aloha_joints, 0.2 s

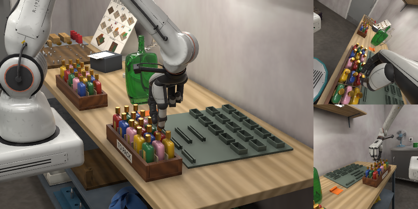R joints 21 12 127 28 66 -146, 458 -16 141, -1 0 -100, 26 97 0, 15, tips 21 49 177, 34 86 178, 8 84 178, -14 57 94, -30 56 84. Torso joints 538. Base. Camera -211 -1328 742, 42 84 -35, 89 -45 0
[0.373, 0.217, 2.209, 0.490, 1.151, -2.544, 0.11, 0.021, 0.049, 0.177, 0.034, 0.086, 0.178, 0.008, 0.084, 0.178, -0.014, 0.057, 0.094, -0.030, 0.056, 0.084, 0.538, 0.000, 0.000, 0.000]

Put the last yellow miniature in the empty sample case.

[0.374, 0.235, 2.216, 0.513, 1.127, -2.563, 0.05, 0.021, 0.054, 0.177, 0.034, 0.082, 0.178, 0.009, 0.079, 0.178, -0.014, 0.057, 0.094, -0.030, 0.056, 0.085, 0.538, 0.000, 0.000, 0.000]
